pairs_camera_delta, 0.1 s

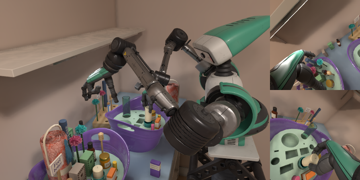R 68 95 1030, 4 92 39, -37 -35 86, 29, tips 16 24 125, 24 68 125, 6 68 125, -10 43 56, -22 41 51. L -126 31 755, 2 93 37, 95 10 -30, 96, tips 15 12 123, 24 -105 124, 6 -106 125, -10 -40 66, -22 -39 60. Base. Camera 684, -2 -93 -37

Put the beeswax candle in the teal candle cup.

R: position x=+0 y=+6 z=+4 grip=-15 thumb thumb_x=+1 thumb_y=+12 thumb_z=-2 index index_x=-1 index_y=-7 index_z=-2 middle middle_x=+0 middle_y=-6 middle_z=-2 ring ring_x=+0 ring_y=+0 ring_z=+0 little little_x=+0 little_y=+0 little_z=+0 | L: position x=+0 y=+0 z=+0 thumb thumb_x=+0 thumb_y=+0 thumb_z=+0 index index_x=+0 index_y=+0 index_z=+0 middle middle_x=+0 middle_y=+0 middle_z=+0 ring ring_x=+0 ring_y=+0 ring_z=+1 little little_x=+0 little_y=+0 little_z=+0 | base forward=+0 left=+0 turn_left=+0.0
